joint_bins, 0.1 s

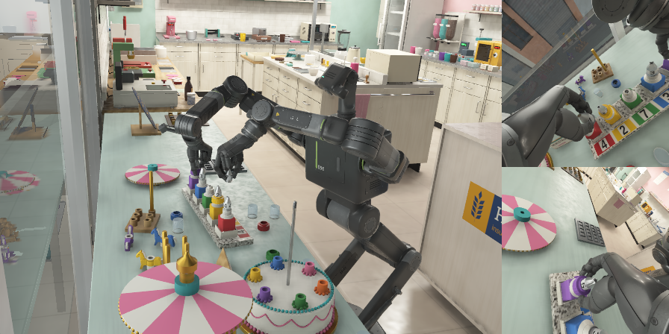R joints 131 24 -135 74 125 -112 172, 494 -281 108, 0 0 -100, -78 -63 0, 34, tips 7 21 124, 26 70 125, 7 71 125, -10 43 56, -22 41 51. L joints 128 21 -99 93 89 -69 55, 531 -2 190, 0 0 -100, -94 33 0, 13, tips 15 -32 124, 23 -59 125, 6 -62 125, -10 -43 56, -22 -42 50. Torso joints 216. Base. Camera 1279 1146 724, -55 -76 -35, -82 57 5

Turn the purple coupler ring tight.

134 130 132 139 114 128 106 114 129 125 128 128 132 128 128 131 128 128 127 129 128 128 128 128 128 128 128 128 128 128 0 128 128 128 128 128 128 128 128 128 128 128 128 128 128 128 128 128 128 128
